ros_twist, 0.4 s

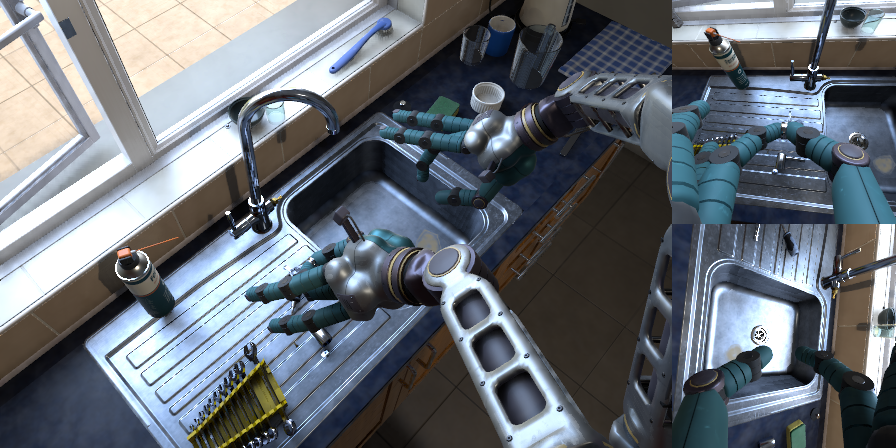R 230 -828 356, 61 -7 -79, 66 -51 55, 35, tips 0 -33 232, 37 163 208, 0 30 235, -37 164 207. L 485 -593 430, 58 -44 -69, -66 -75 -8, 0, tips 0 15 231, 37 -124 232, 0 -10 233, -37 -124 232. Camera 440 -134 1301, 1 -53 -85, -100 0 -1

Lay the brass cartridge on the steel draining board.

right_twist: {linear: {x: 0.161, y: 0.018, z: -0.108}, angular: {x: -0.17, y: -0.67, z: 0.22}}
right_gripper: {position: 0.035}
right_thumb: {thumb_x: 0.000, thumb_y: 0.000, thumb_z: 0.000}
right_index: {index_x: 0.000, index_y: 0.000, index_z: 0.000}
right_middle: {middle_x: 0.000, middle_y: 0.000, middle_z: 0.000}
right_ring: {ring_x: 0.000, ring_y: 0.000, ring_z: 0.000}
left_twist: {linear: {x: 0.104, y: 0.201, z: 0.018}, angular: {x: 0.00, y: 0.00, z: 0.00}}
left_gripper: {position: 0.000}
left_thumb: {thumb_x: 0.000, thumb_y: 0.000, thumb_z: 0.000}
left_index: {index_x: 0.000, index_y: 0.000, index_z: 0.000}
left_middle: {middle_x: 0.000, middle_y: 0.000, middle_z: 0.000}
left_ring: {ring_x: 0.000, ring_y: 0.000, ring_z: 0.000}
